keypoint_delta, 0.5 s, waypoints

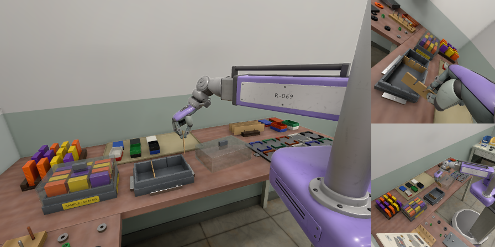R -27 293 696, 1 100 1, -100 1 -8, 0, tips 15 40 121, 23 53 121, 6 53 122, -8 29 64, -17 31 56. Base. Camera 441, -2 33 95, 100 5 0

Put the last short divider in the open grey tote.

R439531435496501503497500495t501511496i499497499m500495498r500500499l501500501
